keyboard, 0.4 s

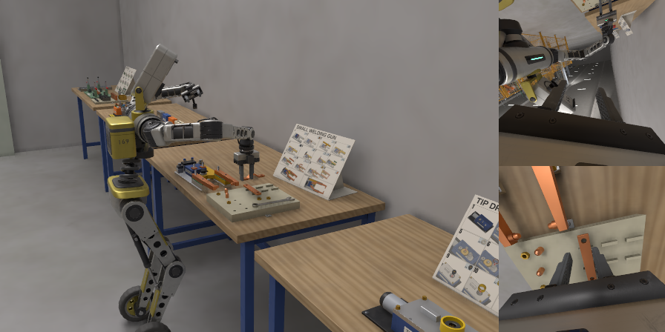R -11 718 2098, 0 100 0, 88 0 47, 38. L -293 420 2529, 20 6 -98, 89 -43 16, 56. Base. Camera 1664, 0 30 95, 100 0 0

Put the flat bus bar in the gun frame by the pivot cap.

R> d23 f6 s28 e1
